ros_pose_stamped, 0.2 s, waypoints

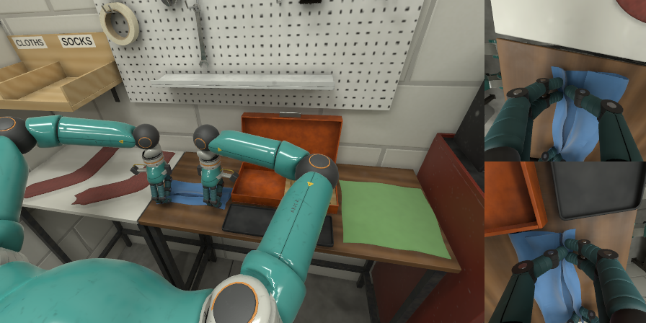R 495 -63 16, -4 1 -100, -99 15 4, 0, tips 0 -5 142, 12 7 145, -12 6 145. L 497 113 14, -2 0 -100, 100 7 -2, 2, tips 0 8 141, 12 -11 143, -12 -10 143. Base. Camera -34 -280 596, 77 18 -61, 17 -98 -7
right_pose: {position: {x: 0.4953, y: -0.0632, z: 0.0156}, orientation: {x: 0.653, y: -0.757, z: -0.014, w: 0.012}}
right_gripper: {position: 0.0000}
right_thumb: {thumb_x: 0.0000, thumb_y: -0.0052, thumb_z: 0.1423}
right_index: {index_x: 0.0115, index_y: 0.0071, index_z: 0.1447}
right_middle: {middle_x: -0.0115, middle_y: 0.0065, middle_z: 0.1448}
left_pose: {position: {x: 0.4970, y: 0.1126, z: 0.0139}, orientation: {x: -0.681, y: -0.732, z: 0.007, w: 0.008}}
left_gripper: {position: 0.0016}
left_thumb: {thumb_x: 0.0000, thumb_y: 0.0081, thumb_z: 0.1409}
left_index: {index_x: 0.0115, index_y: -0.0108, index_z: 0.1432}
left_middle: {middle_x: -0.0115, middle_y: -0.0103, middle_z: 0.1433}
base: {forward: 0.0000, left: 0.0000, turn_left: 0.000}

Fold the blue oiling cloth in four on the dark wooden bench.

right_pose: {position: {x: 0.4958, y: -0.0634, z: 0.0144}, orientation: {x: 0.653, y: -0.757, z: -0.014, w: 0.013}}
right_thumb: {thumb_x: 0.0000, thumb_y: 0.0036, thumb_z: 0.1381}
right_index: {index_x: 0.0115, index_y: -0.0008, index_z: 0.1414}
right_middle: {middle_x: -0.0115, middle_y: -0.0014, middle_z: 0.1415}
left_pose: {position: {x: 0.4976, y: 0.1127, z: 0.0120}, orientation: {x: -0.681, y: -0.732, z: 0.007, w: 0.008}}
left_gripper: {position: 0.0000}
left_thumb: {thumb_x: 0.0000, thumb_y: -0.0016, thumb_z: 0.1389}
left_index: {index_x: 0.0115, index_y: -0.0007, index_z: 0.1420}
left_middle: {middle_x: -0.0115, middle_y: -0.0003, middle_z: 0.1419}
base: {forward: 0.0000, left: -0.0004, turn_left: 0.000}
